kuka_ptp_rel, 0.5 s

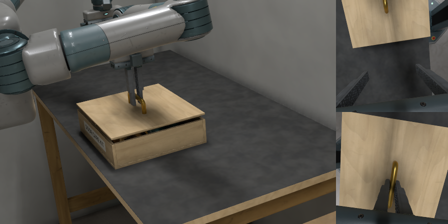R joints 98 13 -98 117 -86 81 11, 455 27 125, 0 0 -100, 100 2 0, 14. L joints 118 55 -110 129 104 -83 -19, 460 272 208, 0 0 -100, -100 -2 0, 128. Torso joints 720. Base. Camera -83 -1499 741, 36 85 -38, 90 -42 -9

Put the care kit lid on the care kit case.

R: PTP_REL {A1 -0.95, A2 -0.15, A3 -0.70, A4 0.03, A5 -1.26, A6 -0.44, A7 0.30}
R: GRIP(0.2)
